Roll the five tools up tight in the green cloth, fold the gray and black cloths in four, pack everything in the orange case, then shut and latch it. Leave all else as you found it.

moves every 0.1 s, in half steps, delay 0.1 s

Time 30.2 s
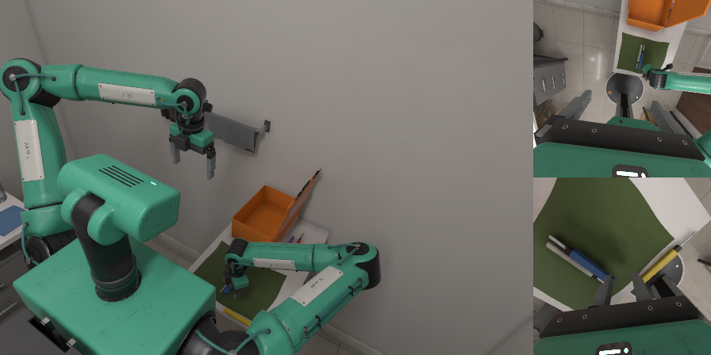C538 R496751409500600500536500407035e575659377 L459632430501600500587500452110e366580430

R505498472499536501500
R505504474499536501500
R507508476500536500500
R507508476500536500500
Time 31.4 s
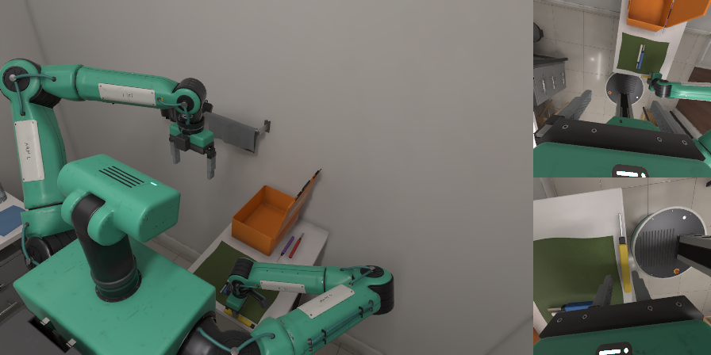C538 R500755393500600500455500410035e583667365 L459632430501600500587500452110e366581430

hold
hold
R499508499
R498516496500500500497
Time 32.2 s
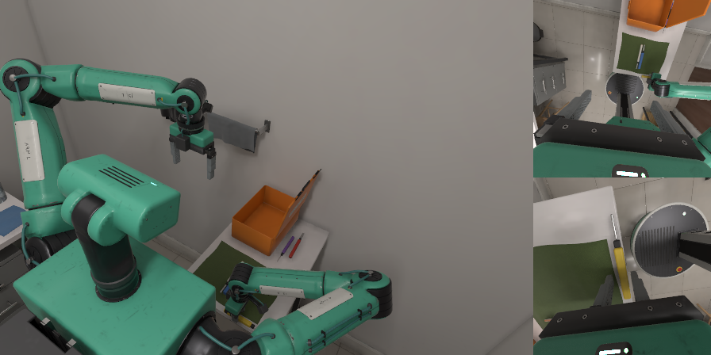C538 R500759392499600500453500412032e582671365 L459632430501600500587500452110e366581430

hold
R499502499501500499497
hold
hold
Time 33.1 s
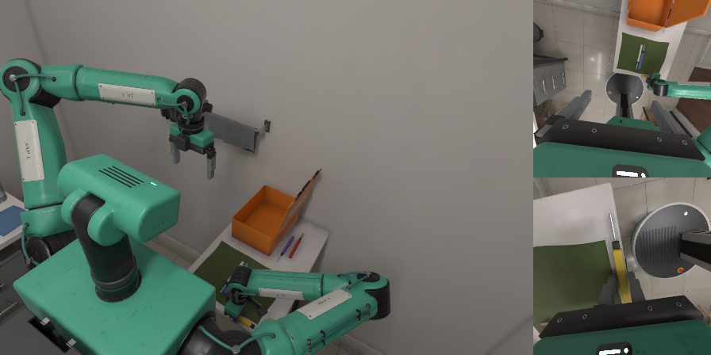C538 R500761392500600500453500412023e582672365 L459632430501600500587500452110e366581430

hold
R499498499500500500494
hold
hold
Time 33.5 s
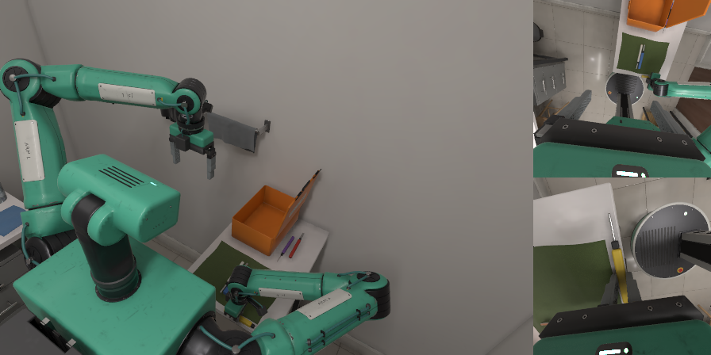C538 R500761392500600500453500412015e582672365 L459632430501600500587500452110e366581430

hold
R499500499500500500494
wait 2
R500490500e501488501
R500482500e500482503
R500478500500498500500
R499478501500496500500
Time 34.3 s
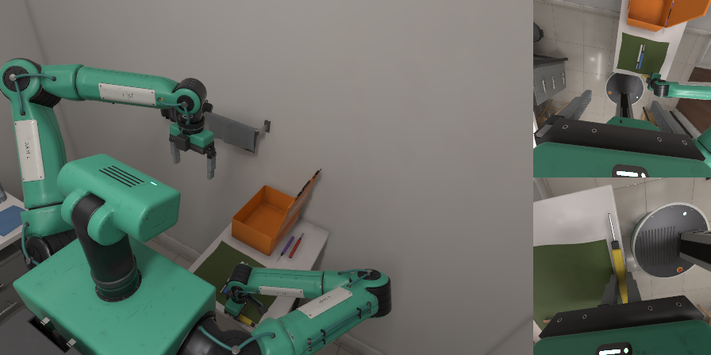C538 R500759392500600500453500412015e582670366 L459632430500600500587500452110e366580430

R499478501
R499480501500496500500
R495484511500484500500
R488488521501472499500
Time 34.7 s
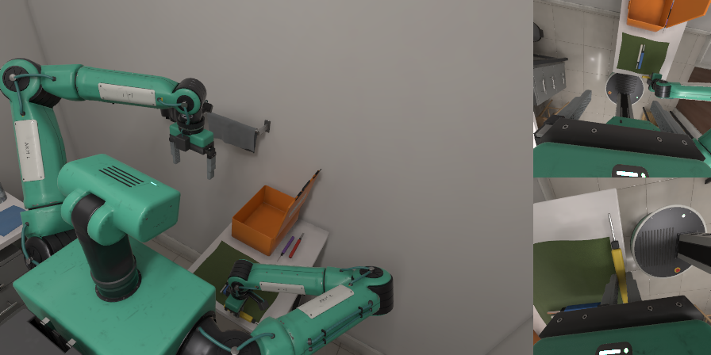C538 R500755393500600500457500410015e582667366 L459632430501600500587500452110e366580430

R484490526501466499500
R484488526500466500500
R486488526500466500500
R488490524500466500500
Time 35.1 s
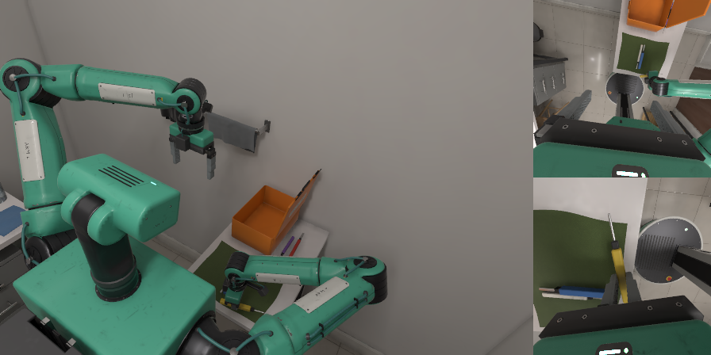C538 R497753399500600500481500402015e579664371 L459632430501600500587500452110e366580430

R485490524500466500500e481478526
R485490524500466500500e482478524
R485490524500466500500
R486490526501466499500
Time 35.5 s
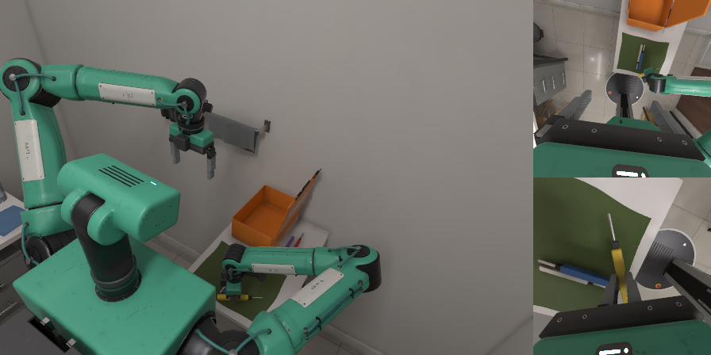C538 R494751405500600500508500400015e575660377 L459632430500600500588500452110e366580430

R488494527501464499500
R489500529500464500500
R491502530500466500500
R491502530500466500500
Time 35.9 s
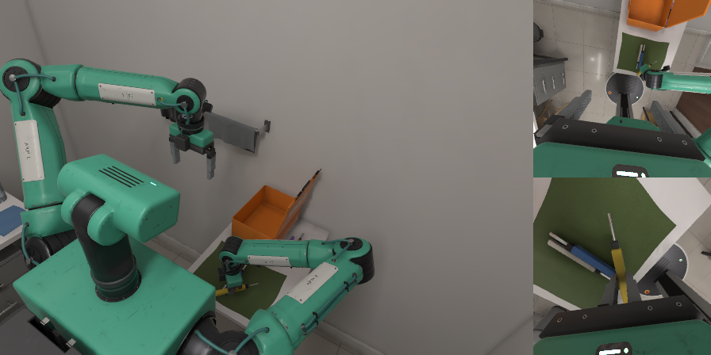C538 R491750411500600500534500406015e571658381 L459632430501600500587500452110e366581430

R491502530500466500500
R489502529500464500500
R489502529503464500500
R491502530503466500500
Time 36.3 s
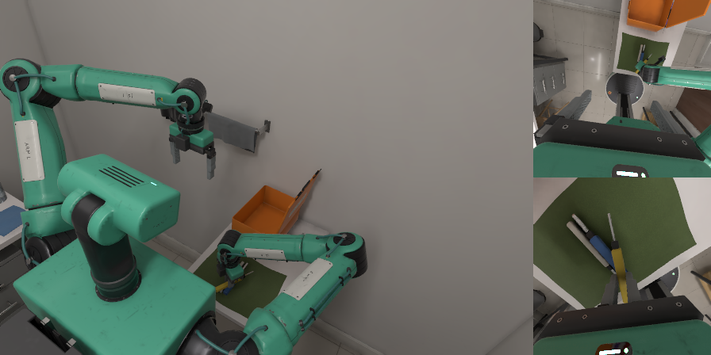C538 R489751419500600500558500419015e567658385 L459632430501600500587500452110e366581430

R491502530500466500500
R489502529500464500500
R491502530500464500500
R492502528501468499500e482494516
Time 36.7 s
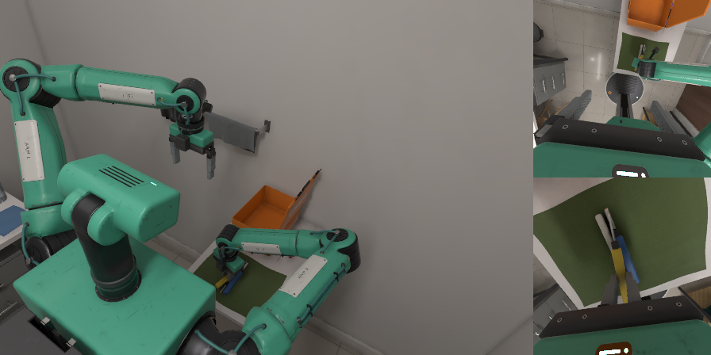C538 R487752426500600500578500438015e563658388 L459632430501600500587500452110e366581430

R495504517501480499500
R499508507500490500500
R499510501500494500500
R500508503500496500500
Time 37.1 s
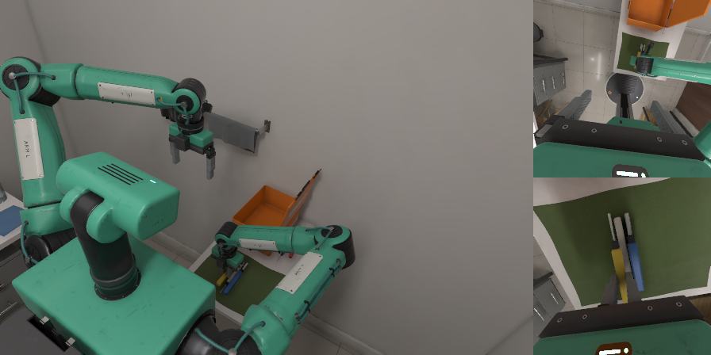C538 R486754429500600500586500449015e560658391 L458632430501600500587500452110e366580430

R501510501500496500500
R501510501500496500500
R500504500
hold
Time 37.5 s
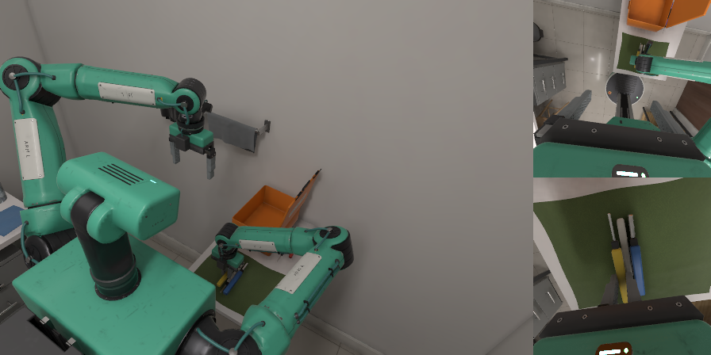C538 R486756430500600500588500452015e559660391 L459632430501600500587500452110e366580430

hold
R500502497
R500506497501498501500
R498510496
R498510496
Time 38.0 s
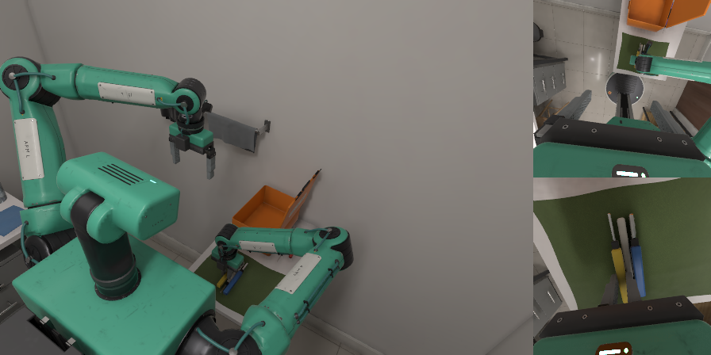C538 R486757430500600500588500453015e560660391 L458632430501600500587500452110e366580430

R497508497
R497506497
R500504497
hold
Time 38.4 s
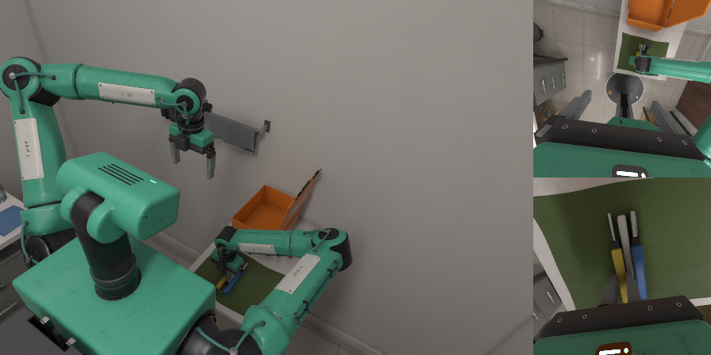C538 R485759430500600500588500453015e559662391 L458632430501600500587500452110e366580430

hold
hold
R500498497500500500510
R500498497500500500507
hold
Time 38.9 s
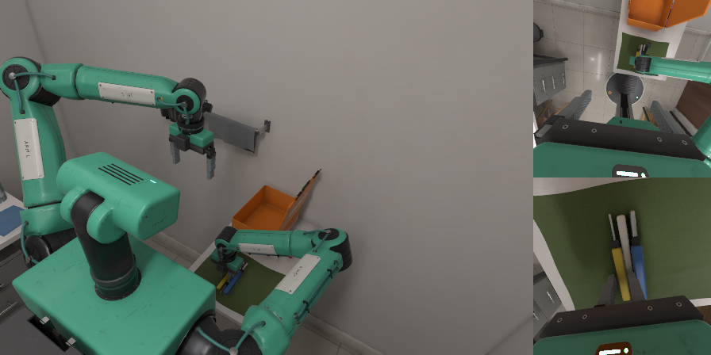C538 R486760430500600500588500453024e559662391 L459632430501600500587500452110e366580430

hold
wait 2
R500490497
R500480497500500500504
R501476499
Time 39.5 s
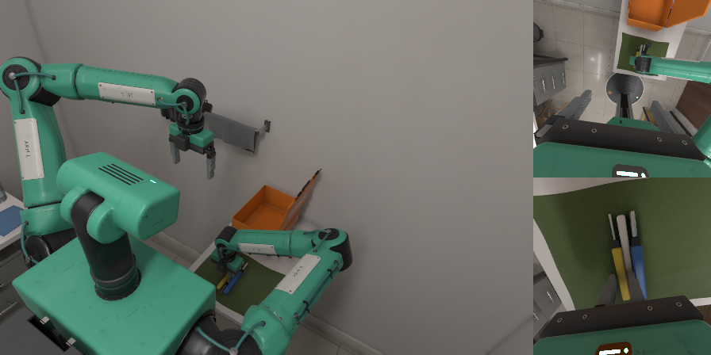C538 R486759429500600500588500453022e559662391 L459632430501600500587500452110e366580430

R501474499
R504466496
R507458493
R508454491
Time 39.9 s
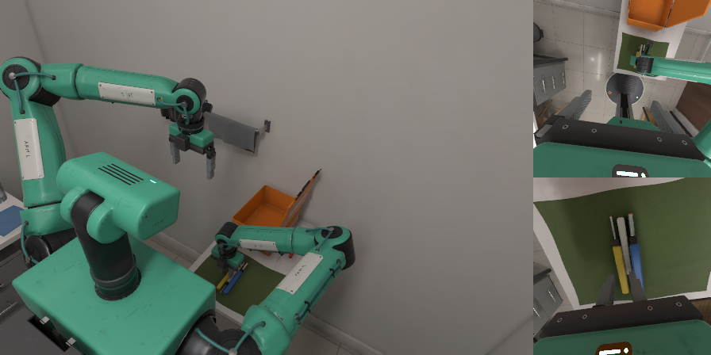C538 R486753429500600500588500453026e561658390 L458632430501600500587500452110e366580430

R508458494
R507474496
hold
R499498499
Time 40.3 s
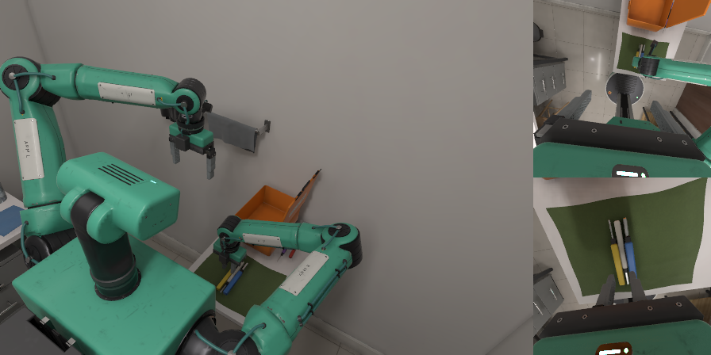C538 R488745428500600500588500453026e563653388 L459632430501600500587500452110e366580430

hold
hold
R500498497501500499500
R498498496500500500500
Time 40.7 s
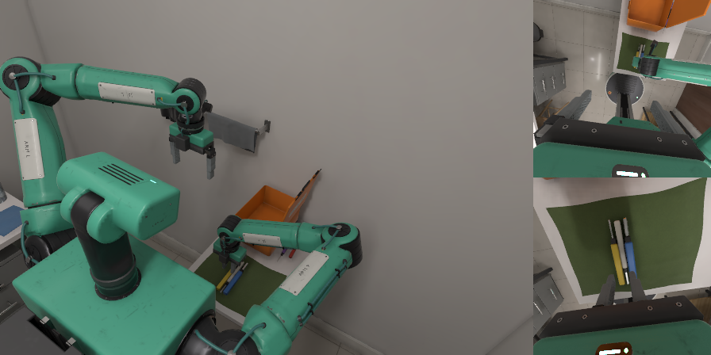C538 R488745428500600500588500453026e563653388 L459632430501600500587500452110e366580430

R493500496499500504500e500500500
R484502493499502510500e501500499
R474502489497506514500e501508499
R463502487495508523500e508512494
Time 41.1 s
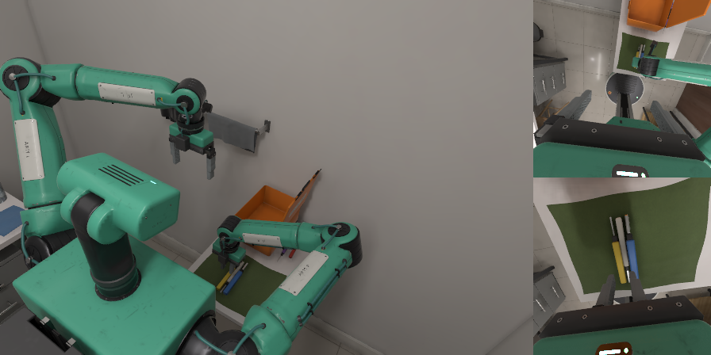C538 R486745428496600499588503452026e563653388 L459632430501600500587500452110e366580430

R452500484495510531500e511516491
R442496483495514537500e514520488
R433492483494518541500e514522488
R428482489491522547500e517528488
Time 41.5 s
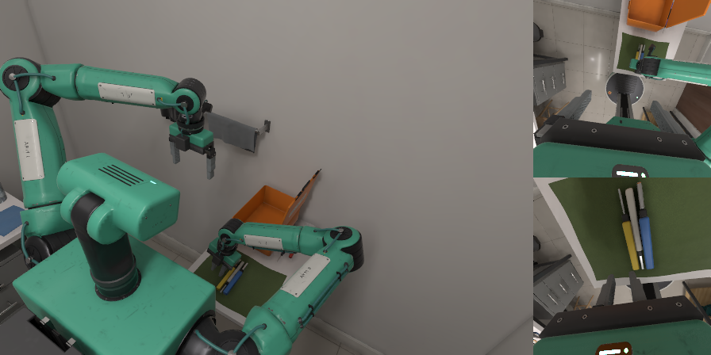C538 R476745425475597497581519445026e565656387 L459632430501600500588500452110e366580430

R425472495491526553500e518526484
R425462503491532555500e521530481
R431452514491538558500e519534480
R441442524490544560500e518536478
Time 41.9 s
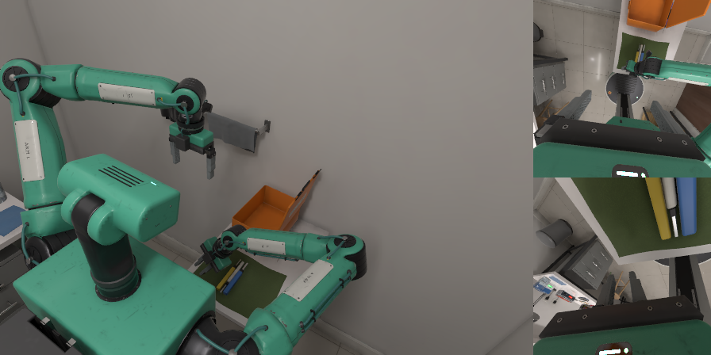C538 R459740424440580500556542428026e568661384 L459632430501600500588500452110e366581430

R456436538490548560500e521536475
R473436549490554560500e521544473
R494438561490560557500e523542470
R519444570487564554500e521544470
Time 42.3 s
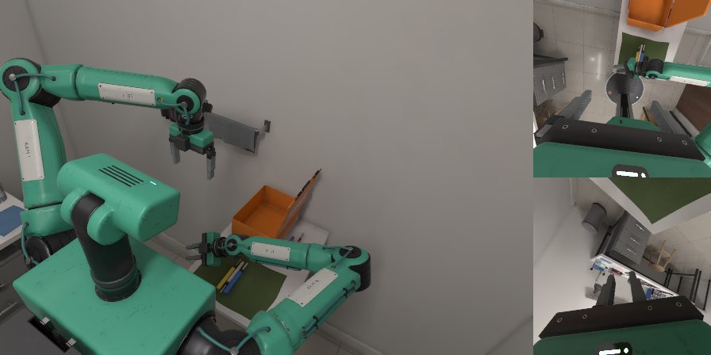C538 R449727433415548522505549413026e572667379 L459632430501600500587500452110e366580430

R543454574486566550500e520546467
R567470575485570547500e519546466
R586486572485572541500e519542466
R602502561482574536500e516538469
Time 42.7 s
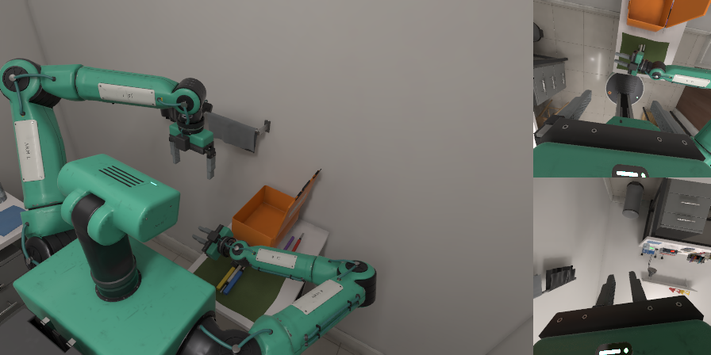C538 R458718449423522561447531421026e576674373 L459632430501600500587500452110e366580430

R616518547479574530500
R622532531479572525500
R626544516479570519500
R623552499478568515500
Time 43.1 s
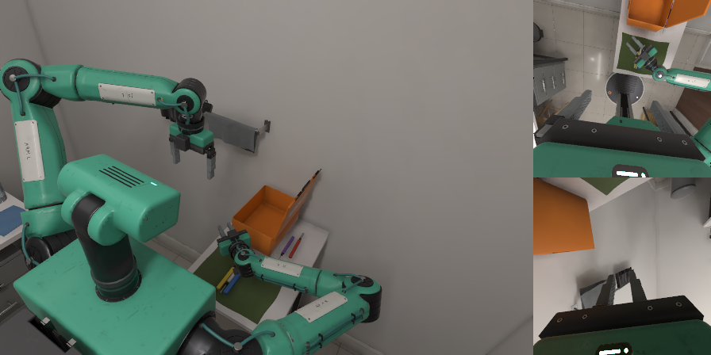C538 R482722460461519590409505460026e579681367 L459632430501600500587500452110e366581430

R617556482478564512500
R610556469479558508500
R598554461477552503500e507516479
R584548456479546502500e504512484
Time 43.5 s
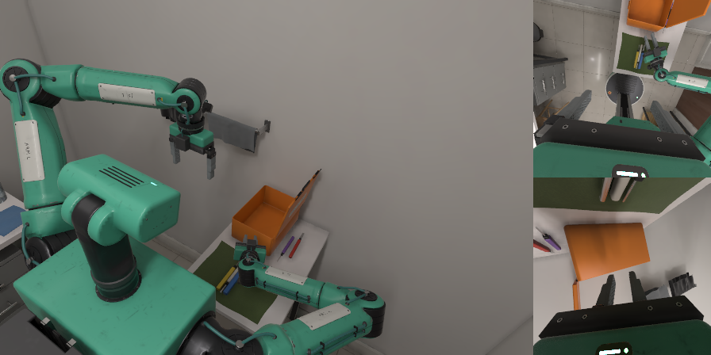C538 R508734457504534594400493506026e582687360 L459632430501600500587500452110e366581430

R573542453480540500500e504512484
R560536455483534498500e504510487
R546528461486528497500
R535520467490522499500
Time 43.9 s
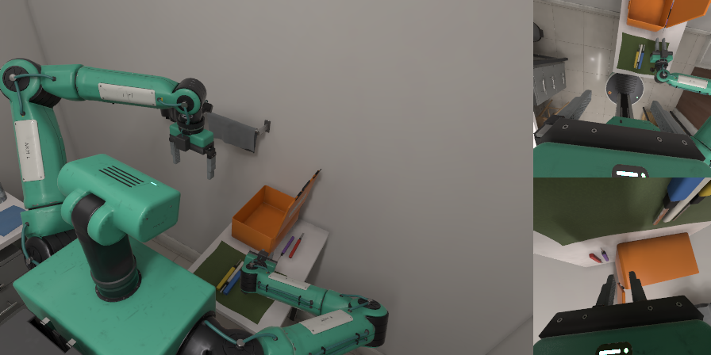C538 R525744447531547583407497537026e583689356 L459632430501600500587500452110e366580430

R525512477493514499500
R512506487496508499500
hold
hold
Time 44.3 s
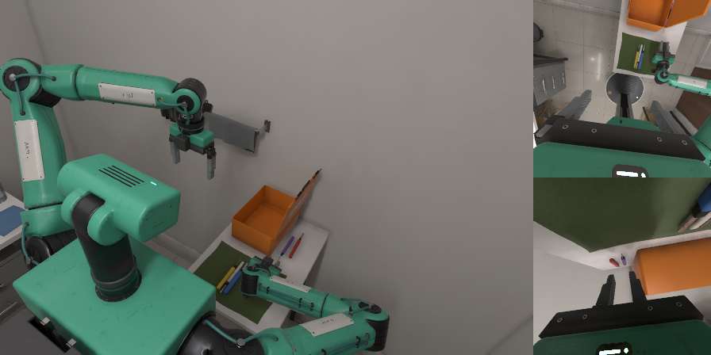C538 R530747442540551576412500547026e583691355 L459632430501600500587500452110e366580430

hold
hold
R506506511
R512514525
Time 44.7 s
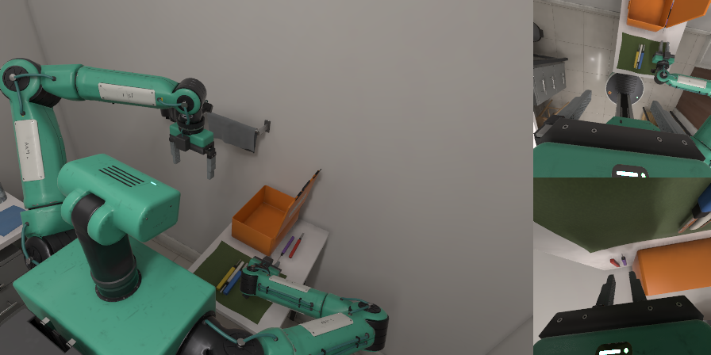C538 R530748443541551576412500547026e583691355 L459632430501600500587500452110e366580430

R513516529
R512516528
R512516528
R513516529
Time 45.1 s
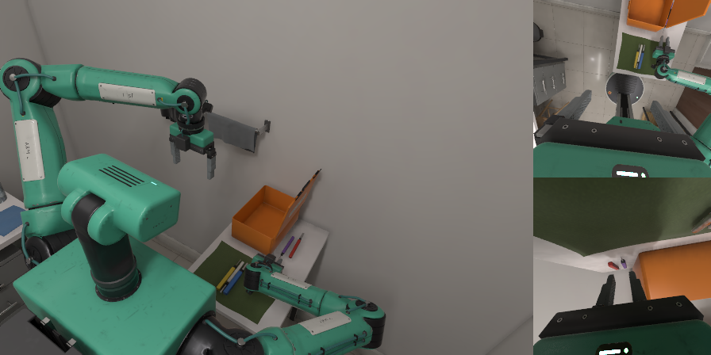C538 R534752449541551575412500548026e582692356 L459632430501600500587500452110e366580430

R513516529
R513514527
R512510522
R507508518
